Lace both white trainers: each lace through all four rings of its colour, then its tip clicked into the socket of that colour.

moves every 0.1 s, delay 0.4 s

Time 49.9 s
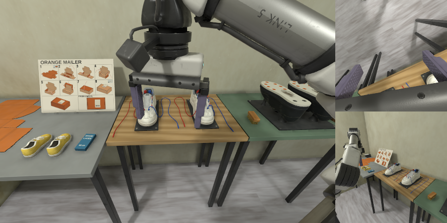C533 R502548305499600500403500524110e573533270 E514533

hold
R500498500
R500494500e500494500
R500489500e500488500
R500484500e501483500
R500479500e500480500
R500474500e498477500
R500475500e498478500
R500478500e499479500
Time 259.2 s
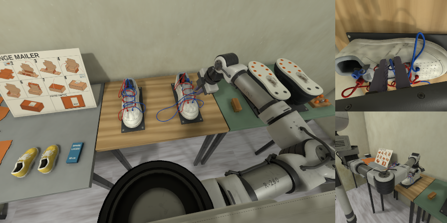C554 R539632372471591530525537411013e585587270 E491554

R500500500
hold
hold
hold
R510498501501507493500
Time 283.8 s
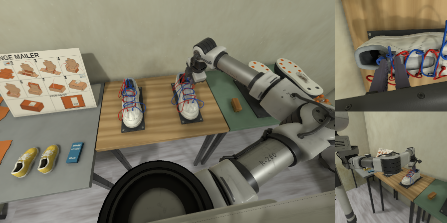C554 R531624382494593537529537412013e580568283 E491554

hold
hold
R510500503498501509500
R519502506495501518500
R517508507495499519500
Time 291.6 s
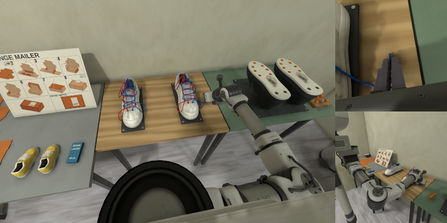C554 R557651383486580559598501521004e584604258 E491554

R481467501474548514500
R480468501477548518500
R480469501481548522500
R479471501484548525500
R476477503489547528500
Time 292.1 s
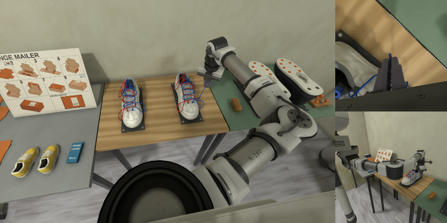C554 R552631384504600509586501449004e577579290 E491554

R472484506494545530500
R469493508498541530500
R469500509502534527500
R477507507503523519500
R487512504503513510500
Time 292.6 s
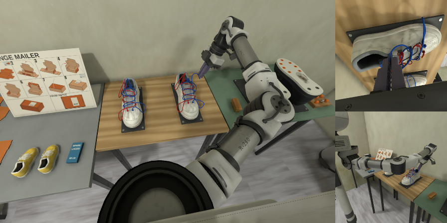C554 R541616385457590495515501401004e569578301 E491554

R494510502502506504500
hold
hold
hold
hold
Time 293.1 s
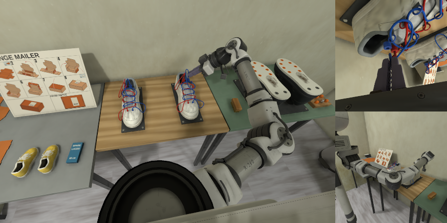C554 R529618389432570522469500405004e576595288 E491554

hold
R501501499
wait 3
R501502501
R501504502499500499500
R501506502
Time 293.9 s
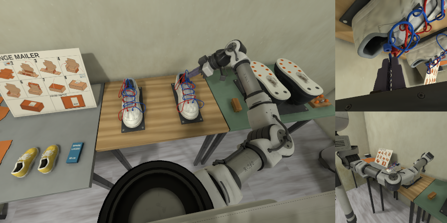C554 R529619388432569523468500405004e576597287 E491554

R500505501
R500505500
R500505500
hold
hold
hold
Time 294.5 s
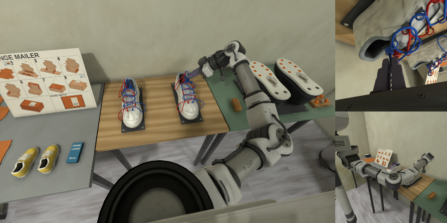C554 R529621389432570522468500405004e575597288 E491554

hold
hold
R499499500
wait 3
R500505500
R500509500
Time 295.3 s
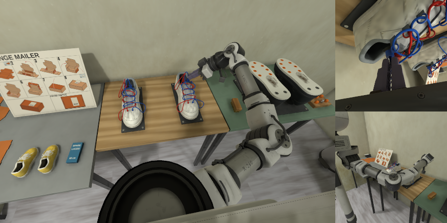C554 R529622389432570522468500405004e575598288 E491554

R500511500
R500511500
hold
hold
R499505500
R499500500
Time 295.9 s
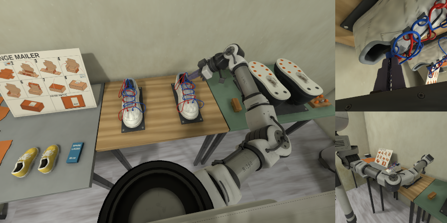C553 R529623389432569523468500405004e575599288 E491554

hold
R499500500500499499510
hold
R500501500500500500500
hold
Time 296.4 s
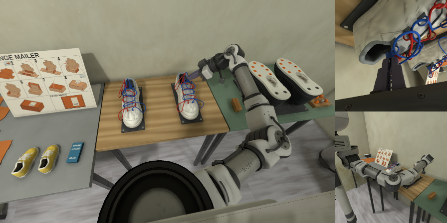C554 R529623389432569523468500405004e575598287 E491554

hold
hold
hold
hold
R499499500
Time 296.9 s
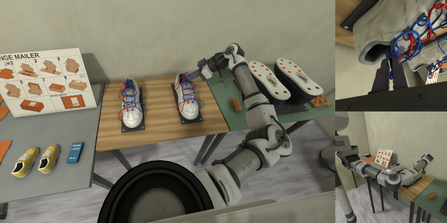C554 R529623389432570522469500405014e575598288 E491554

R499499501500500500486
R499499501
hold
hold
hold
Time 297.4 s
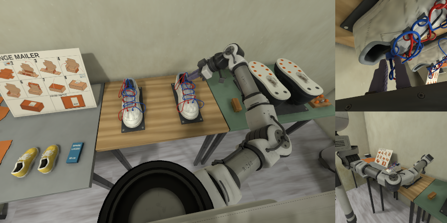C554 R529623389432570522469500405014e575598288 E491554

hold
hold
R501500499
R502498499
R503493499
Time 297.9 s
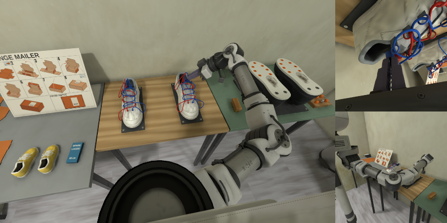C554 R529623389432570522469500405004e575598288 E491554

R502488499
R501491499
hold
hold
hold
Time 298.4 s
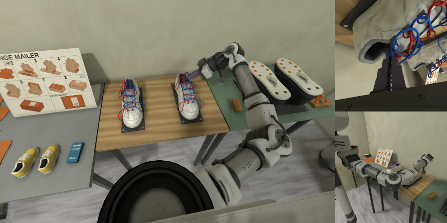C554 R529622389432570522469500405004e575598288 E491554

R500500501501500503500
R500500501501500505500
R500502500501500504500
R500504500e498508499
R500505500
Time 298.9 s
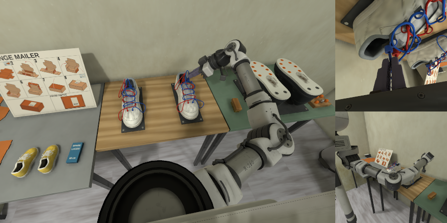C554 R530619389432570522469500405004e576596288 E491554

R500505500
R500503500
hold
hold
R500505500
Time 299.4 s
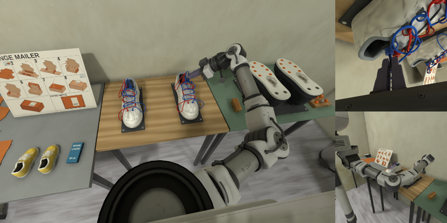C554 R529621389429566523469500405004e575600287 E491554

R500510500
R500512500
R500513500
R500514500
hold
hold
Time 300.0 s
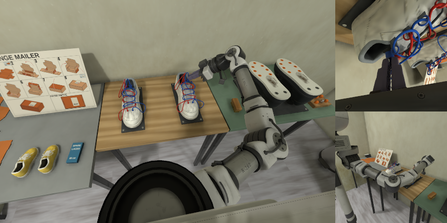C554 R530623389429566524469500405004e575601287 E491554

R499508500
R499502500498500497510
R500501500
hold
hold
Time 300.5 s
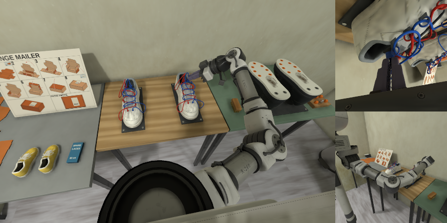C553 R530623390427564525469501405004e575603287 E491554

hold
hold
hold
hold
R508492497
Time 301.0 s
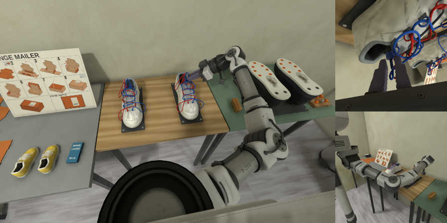C554 R530623389429566524469500405014e575601287 E491554

R516483493499499499504
R520475488498496496500
R517471483497493491514
R513468478497489484500
R510465474496485479517
R509465472496484477500
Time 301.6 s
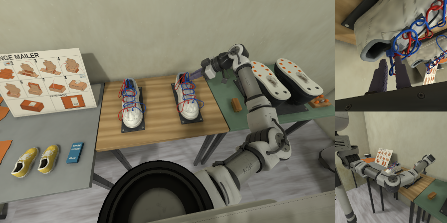C554 R533620388429567523469500405014e576599286 E491554

R508467474498485479503
R506474480499488483500e500464497
R504482487499492489500e499468497
R502492493499496495500e499479498
Re500493498
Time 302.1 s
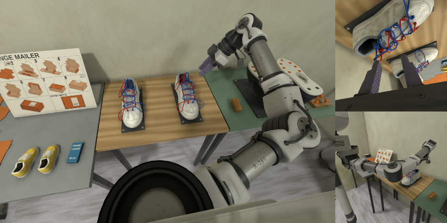C554 R540603376450586505490500400037e579578287 E491554

hold
R500500500500500500500
hold
hold
hold
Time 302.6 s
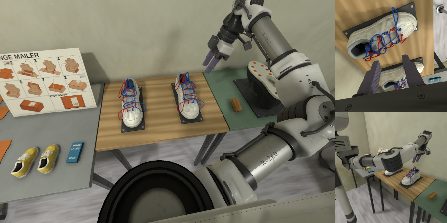C554 R542594369466594499503500400040e579565285 E491554

hold
hold
hold
hold
hold
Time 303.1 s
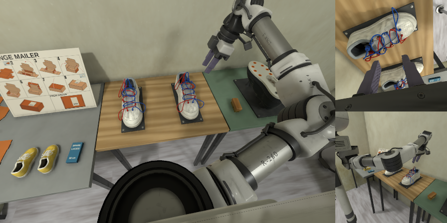C554 R542594369466594499503500400040e579565285 E491554

hold
hold
hold
hold
hold
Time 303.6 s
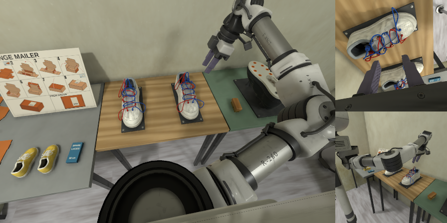C554 R542594369466594499503500400040e579565285 E491554

done
